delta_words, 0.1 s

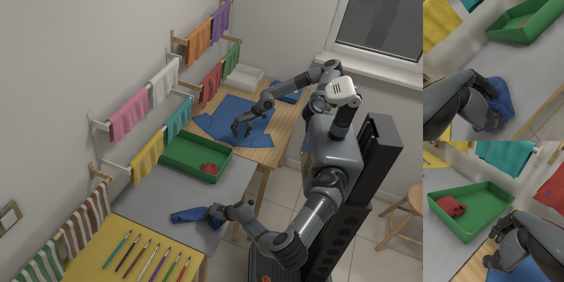R 235 1225 1363, -3 97 -26, -99 1 16, 35, tips 17 21 123, 26 73 125, 6 73 125, -15 73 121. L 110 1318 895, -7 100 5, 81 9 -58, 31, tips 17 -23 123, 26 -70 125, 6 -70 125, -15 -71 121. Base. Camera 1346, 5 68 73, 100 -7 0

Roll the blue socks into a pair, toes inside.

R right 0 open 1t500500500i500500500m500499500r500499500 L left 3 away 1 tipaway 0 open 3t500503500i500498500m500497500r500498500 B500500500
